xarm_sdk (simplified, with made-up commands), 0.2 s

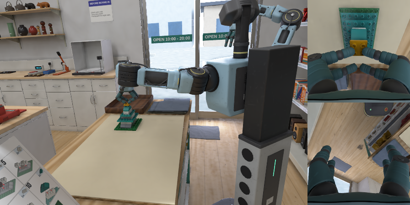R 360 -309 426, 0 0 -100, 0 100 0, 112, tips 19 -66 131, 19 66 131, -19 66 131, -19 -66 131. L 496 392 136, 0 0 -100, 62 79 0, 12, tips 19 13 109, 19 -15 109, -19 -10 107, -19 10 107. Base. Camera -614 776 518, 85 -42 -31, -46 -88 -6
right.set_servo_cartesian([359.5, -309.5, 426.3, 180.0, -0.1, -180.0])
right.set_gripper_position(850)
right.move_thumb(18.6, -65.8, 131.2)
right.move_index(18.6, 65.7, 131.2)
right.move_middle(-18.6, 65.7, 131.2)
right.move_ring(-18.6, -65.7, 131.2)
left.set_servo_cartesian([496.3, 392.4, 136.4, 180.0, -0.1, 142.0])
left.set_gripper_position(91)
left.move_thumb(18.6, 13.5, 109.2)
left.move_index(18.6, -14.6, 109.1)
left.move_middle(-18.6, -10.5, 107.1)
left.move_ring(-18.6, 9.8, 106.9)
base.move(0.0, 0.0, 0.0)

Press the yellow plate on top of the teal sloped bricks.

right.set_servo_cartesian([359.4, -309.4, 426.3, 179.9, -0.1, -180.0])
left.set_servo_cartesian([496.9, 391.9, 135.2, 179.3, 0.0, 142.3])
left.set_gripper_position(0)
left.move_thumb(18.6, 11.4, 107.9)
left.move_index(18.6, -10.7, 107.0)
left.move_middle(-18.6, -10.1, 107.0)
left.move_ring(-18.6, 10.1, 107.1)
